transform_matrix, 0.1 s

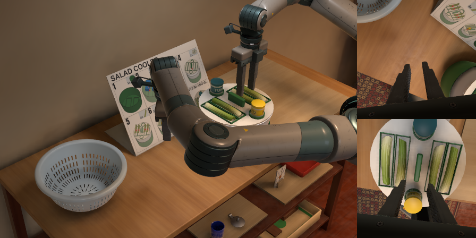R 513 55 248, -1 0 -100, -16 -99 0, 47. L 594 375 216, 10 -18 -98, 50 -84 21, 26. Base. Camera -174 1349 1172, 48 -65 -59, -79 -61 2
right matrix: 0.987 -0.163 -0.007 0.513 -0.163 -0.987 -0.002 0.055 -0.007 0.003 -1.000 0.248; gripper: 0.047
left matrix: 0.861 0.499 0.098 0.594 0.509 -0.842 -0.181 0.375 -0.008 0.206 -0.979 0.216; gripper: 0.026
base: 0.000 0.000 0.000

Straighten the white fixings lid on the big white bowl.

right matrix: 0.987 -0.161 -0.005 0.543 -0.161 -0.987 -0.002 0.050 -0.005 0.002 -1.000 0.247; gripper: 0.044
left matrix: 0.861 0.500 0.098 0.594 0.509 -0.842 -0.181 0.376 -0.008 0.206 -0.979 0.216
